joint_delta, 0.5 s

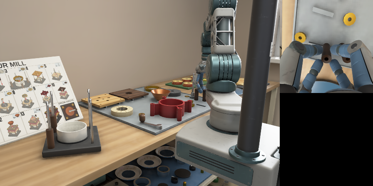R joints 50 1 13 117 0 51 -21, 379 -390 70, 0 0 -100, 87 -50 0, 28, tips 0 -23 158, 25 0 157, 0 24 158, -24 0 157. Torso joints 586. Base. Camera -274 786 397, 67 -70 -26, -72 -69 0

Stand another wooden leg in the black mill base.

R500500500500500500500482t500508500i493500500m500492500r509500500 B500500500
